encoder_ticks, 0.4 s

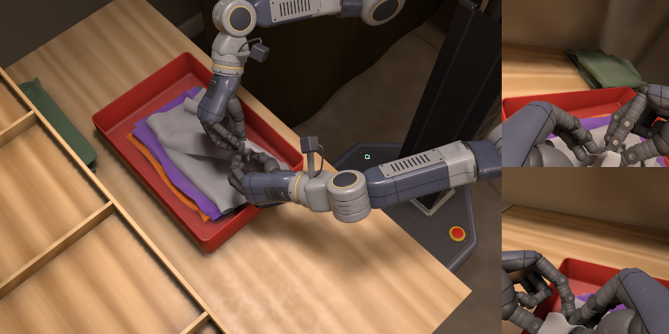R joints 14 -3 6 101 38 -73 -10, 432 -183 145, -3 53 -85, 100 -3 -5, 0, tips 16 39 126, 25 51 126, 7 52 126, -10 43 56, -22 42 51. L joints -11 13 -18 69 63 -43 4, 440 -146 134, -31 -81 -50, -95 31 9, 16, tips 15 -31 125, 23 -62 126, 6 -62 125, -10 -40 66, -21 -39 60. Torso joints 713. Base. Camera 759 272 1079, -29 -37 -88, -74 67 -4
2211,2014,2117,3202,2478,1220,1937,0,16,39,126,25,51,126,7,52,126,-10,43,56,-22,42,51,1923,2201,1841,2835,2763,1563,2088,16,15,-31,125,23,-62,126,6,-62,125,-10,-40,66,-21,-39,60,713,0,0,2048

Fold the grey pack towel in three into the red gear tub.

2211,2014,2117,3202,2478,1220,1937,0,21,87,97,16,27,114,4,30,112,-10,43,56,-22,42,51,1923,2196,1841,2842,2759,1562,2091,2,15,-39,125,23,-54,126,6,-55,125,-10,-40,66,-21,-39,60,713,0,0,2048
